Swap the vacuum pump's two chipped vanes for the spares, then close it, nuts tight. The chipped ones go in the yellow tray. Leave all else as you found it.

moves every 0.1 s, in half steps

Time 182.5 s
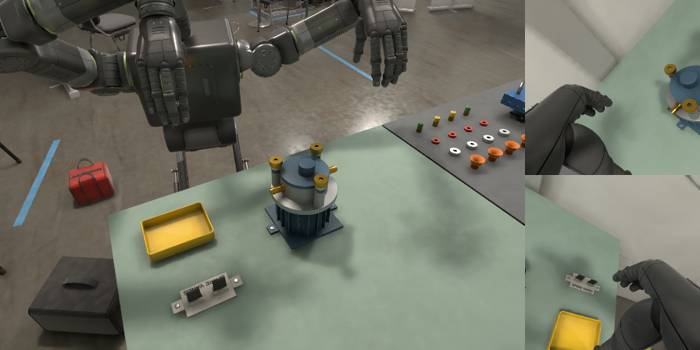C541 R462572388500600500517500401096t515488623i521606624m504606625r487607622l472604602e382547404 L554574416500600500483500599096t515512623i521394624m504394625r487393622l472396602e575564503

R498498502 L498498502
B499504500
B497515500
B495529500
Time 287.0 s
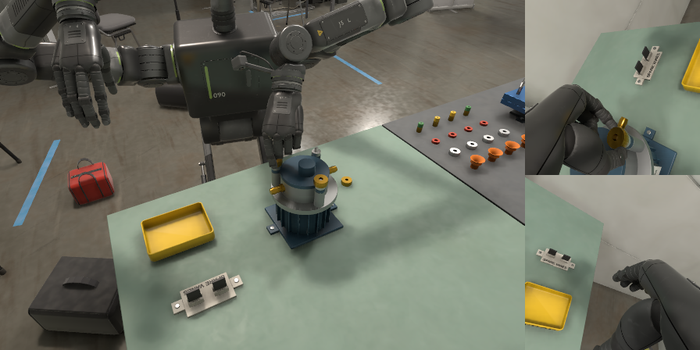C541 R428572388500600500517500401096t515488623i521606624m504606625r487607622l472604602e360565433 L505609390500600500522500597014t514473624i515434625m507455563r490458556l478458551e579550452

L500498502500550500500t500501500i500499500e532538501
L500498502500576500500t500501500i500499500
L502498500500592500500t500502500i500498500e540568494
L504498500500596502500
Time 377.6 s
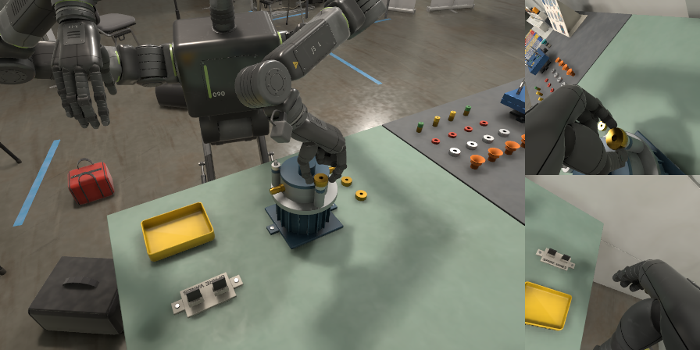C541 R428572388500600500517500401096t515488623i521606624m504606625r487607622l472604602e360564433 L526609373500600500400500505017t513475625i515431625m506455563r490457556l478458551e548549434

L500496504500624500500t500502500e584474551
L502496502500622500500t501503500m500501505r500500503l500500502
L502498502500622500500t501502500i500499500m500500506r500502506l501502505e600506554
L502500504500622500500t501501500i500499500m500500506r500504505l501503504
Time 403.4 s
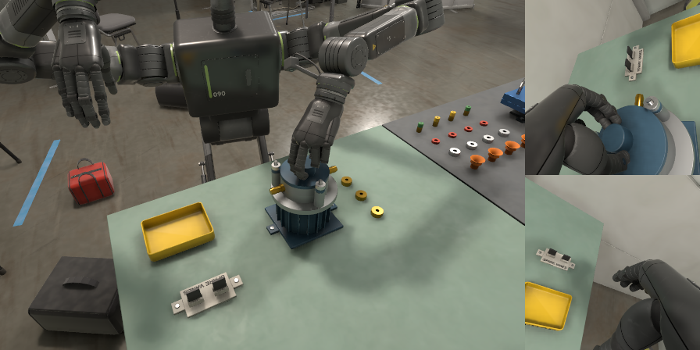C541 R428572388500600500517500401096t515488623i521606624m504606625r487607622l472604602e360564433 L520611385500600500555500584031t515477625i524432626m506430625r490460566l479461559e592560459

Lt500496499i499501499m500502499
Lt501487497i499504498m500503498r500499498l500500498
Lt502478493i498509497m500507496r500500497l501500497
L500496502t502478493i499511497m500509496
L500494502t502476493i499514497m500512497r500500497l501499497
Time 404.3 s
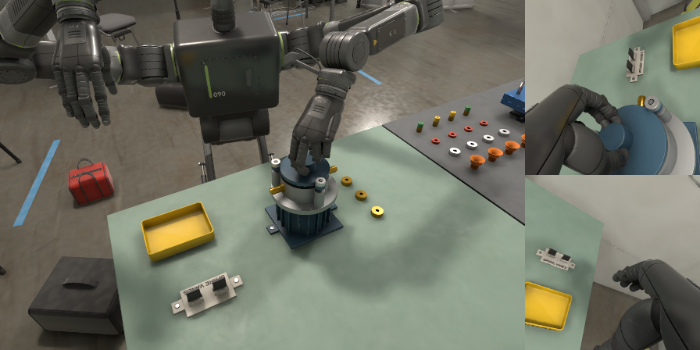C541 R428572388500600500517500401096t515488623i521606624m504606625r487607622l472604602e360564433 L521608385500600500555500584028t515475624i525432625m506432625r491460560l479460554e591558460

L500464502r499499497l500499498
L500466502
L500476502
Lr500499499l500499499
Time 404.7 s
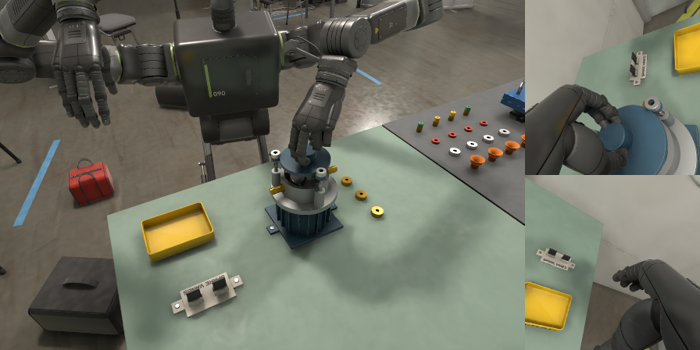C541 R428572388500600500517500401096t515488623i521606624m504606625r487607622l472604602e360564433 L521602386500600500555500584028t515475624i525432625m505432625r490459557l478459552e591556460

hold
hold
Lr500498499
hold
hold
L502498502
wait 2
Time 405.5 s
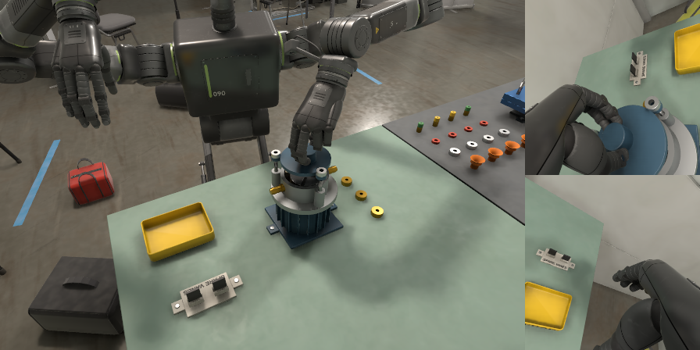C541 R428572388500600500517500401096t515488623i521606624m504606625r487607622l472604602e360564433 L521603385500600500555500584028t515475624i525432625m505432625r490457556l478458551e591556460

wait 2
Ri499500500m500493500r500499500
Ri497500500m500467494r500480501l501492504
Ri495500500m501445473r501448487l503463506
Rm502451457r502438457l507439486
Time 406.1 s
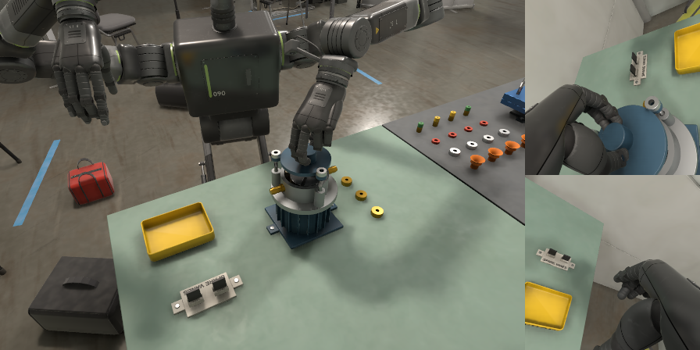C541 R428572388500600500517500401084t515488623i518605624m504569616r488580621l473590608e360564433 L521603385500600500555500584028t515475624i525432625m505432625r490457556l478458551e591556460

Ri497500500m502474462r502460448l506448460
Rr502488463l504476456
Rm500498493r501499488l500497472
Rm500500495r500500498l500500492
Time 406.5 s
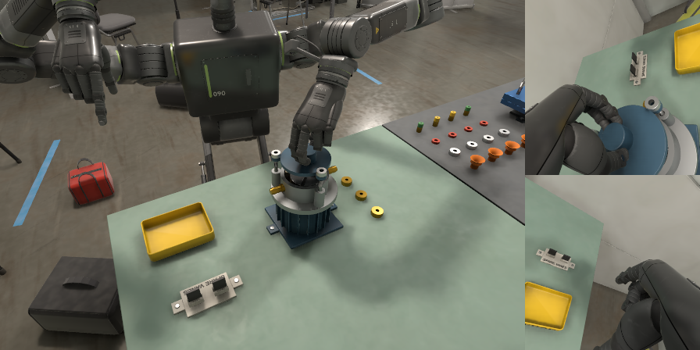C541 R428572388500600500517500401071t515488623i515605624m506543579r490540569l479539563e360564433 L521603386500600500555500584028t515475624i525432625m505432625r490457556l478458551e591556460

Rt500502501i500493502m500500496r500500497l500500496 L502496504
Rt500508501i500488501 L514496507
Rt500512501i500485501 L530496511
Rt500513501i500489500 L549496518
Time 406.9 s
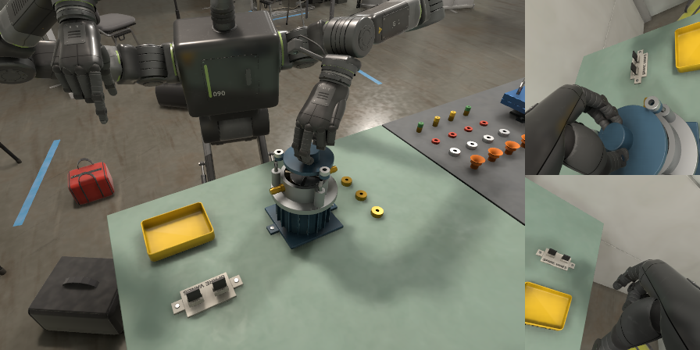C541 R428572388500600500517500401062t515492624i515595626m506544575r490540567l478539560e360564433 L522603386500600500555500584028t515475624i525432625m505432625r490457556l478458551e592557462

R506498502i500489500 L567496525e534520545
R532506503500504500500i500488500 L581494529e538526554
R562516504500510500500t500503498i500489500 L591494532e540530562
R590526505500514500500t500508499i500488500 L597494534
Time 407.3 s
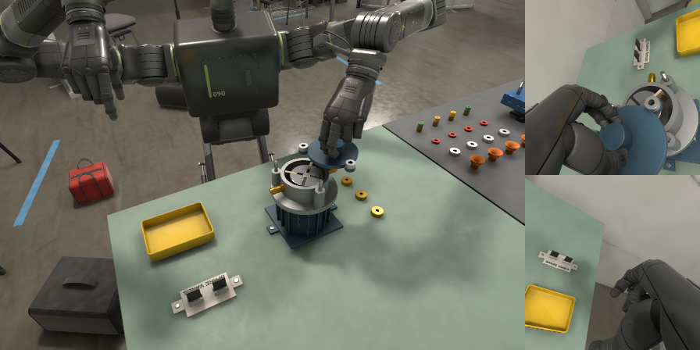C541 R434573388500600500514500401041t515504625i515578626m506543575r490540566l478539560e363562431 L538602391500600500555500584028t515475624i525432625m505432625r490457556l478458551e600563472

R604532504498516500500t500511500i500488500 L599496532
R608532504498516500500t500512500i500488500 L597494532
R608532504500516500500t500511500i500494500 L597494532
R608532504500516500500t500510500i500496500e600468458 L595494534i497514496m501510496e522532555
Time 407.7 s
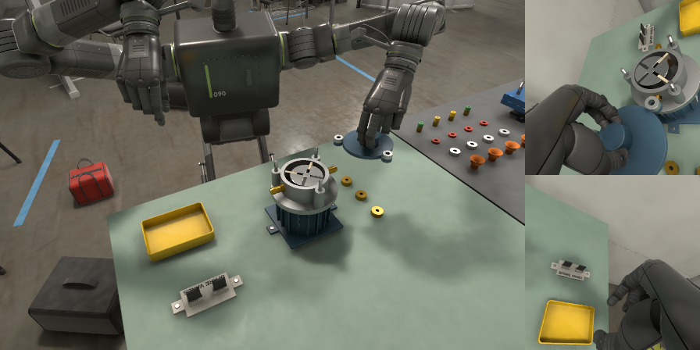C541 R452579389500600500504500400023t515516624i515565626m506543575r490540566l478539560e379556421 L555602396500600499555501584028t515475624i525432625m505432625r490457556l478458551e606571484

R608532504500516500500t500510500e603458470 L593496534e514532551
R606532504500518500500t500504500i500498499e605454482 L593502534e512530547
R606532504500518498500t501513497i502486495m500500498r500501498l501501499e609468482 L591512532
R604532504498516498500t500502500i499500500m500500499r500501500l501500500e613482482 L577534527
